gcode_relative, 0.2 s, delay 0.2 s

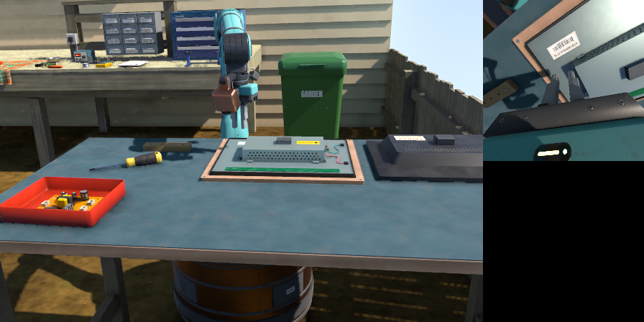R 379 60 939, 0 1 -100, 29 96 1, 19. Base. Camera 1706 240 1296, -93 -12 -33, -12 99 -4

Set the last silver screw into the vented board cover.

G91 G1 X-5.3 Y-43.4 Z-2.8 A0.1 B0.1 C-17.3 S18.5
